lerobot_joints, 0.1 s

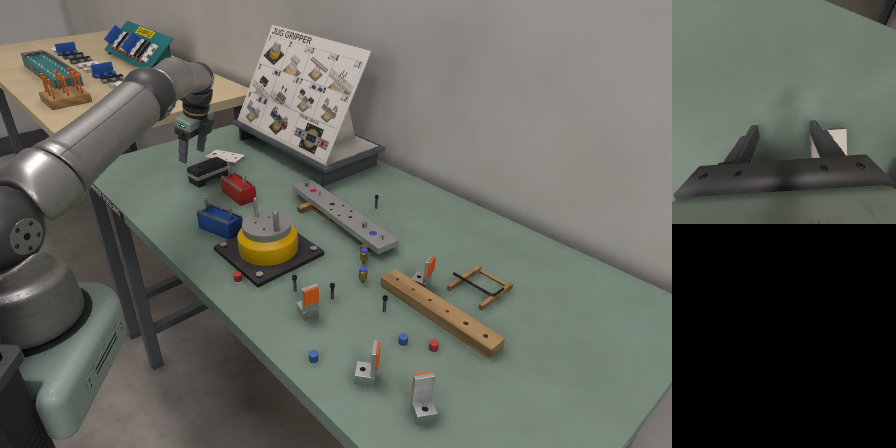R joints 19 76 38 38 -24 68 -69, 780 -40 841, 9 24 -97, 93 -36 0, 72. Torso joints 511. Base. Camera -528 -466 1433, 85 2 -53, 2 -100 0
{"j1.pos": 18.5, "j2.pos": 75.6, "j3.pos": 37.7, "j4.pos": 37.8, "j5.pos": -23.6, "j6.pos": 68.1, "j7.pos": -69.2, "grip.pos": 65, "t1.pos": 511.5, "forward.pos": 0.0, "left.pos": 0.0, "turn_left.pos": 0.0}

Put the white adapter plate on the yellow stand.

{"j1.pos": 19.0, "j2.pos": 73.3, "j3.pos": 38.0, "j4.pos": 39.5, "j5.pos": -25.6, "j6.pos": 67.5, "j7.pos": -76.0, "grip.pos": 65, "t1.pos": 511.5, "forward.pos": 0.0, "left.pos": -0.1, "turn_left.pos": 0.0}
